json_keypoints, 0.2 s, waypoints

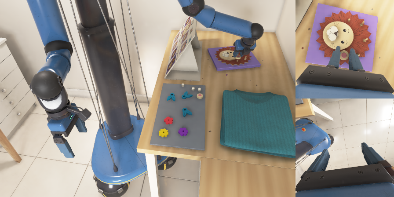R 430 -301 204, 9 4 -99, 76 -64 5, 94. L 220 652 67, -48 24 -85, 45 89 0, 27. Base. Camera 977 -297 794, -67 33 -67, 50 86 -8
{"right": {"points": [418.7, -305.6, 323.0, 386.3, -264.5, 200.9, 473.5, -337.8, 206.4]}, "left": {"points": [277.6, 623.8, 169.1, 231.1, 673.3, 67.4, 209.8, 630.9, 67.5]}, "base": [0.0, 0.0, 0.000]}

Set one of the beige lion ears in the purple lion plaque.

{"right": {"points": [419.2, -305.9, 322.7, 386.8, -264.8, 200.6, 473.9, -338.1, 206.1]}, "left": {"points": [277.3, 623.4, 161.9, 225.1, 661.1, 60.2, 216.0, 643.2, 60.2]}, "base": [0.1, -0.2, 0.000]}
